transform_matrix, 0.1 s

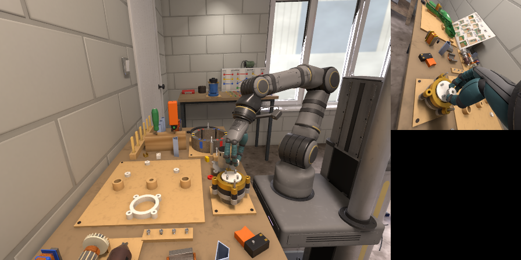R 304 128 119, 0 0 -100, 71 71 0, 12, tips 13 27 104, 21 51 106, 6 52 105. Base. Camera 418 614 383, -1 -94 -33, -100 2 -3
matrix: -0.707 0.707 -0.002 0.304 0.707 0.707 -0.003 0.128 -0.001 -0.003 -1.000 0.119; gripper: 0.012; thumb: 0.013 0.027 0.104; index: 0.021 0.051 0.106; middle: 0.006 0.052 0.105
base: 0.000 0.000 0.000

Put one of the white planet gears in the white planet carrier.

matrix: -0.708 0.707 -0.003 0.303 0.707 0.708 -0.001 0.128 0.001 -0.003 -1.000 0.113; gripper: 0.000; thumb: 0.015 0.040 0.100; index: 0.019 0.044 0.103; middle: 0.005 0.045 0.102
